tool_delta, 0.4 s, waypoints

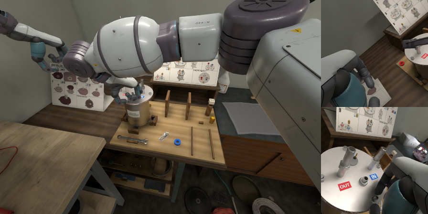R -145 348 454, 1 100 1, 90 -1 44, 11, tips 24 36 133, 26 80 135, 8 54 93. L -410 203 488, 0 100 0, -38 0 -93, 11, tips 24 -36 133, 26 -80 135, 9 -54 93. Base. Head 11 40. Camera 574, 0 64 77, 100 0 0

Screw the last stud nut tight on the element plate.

R501502500501500459501t500500500i501499500m500500500 L500500500500500500499t500500500i500500500m500500500
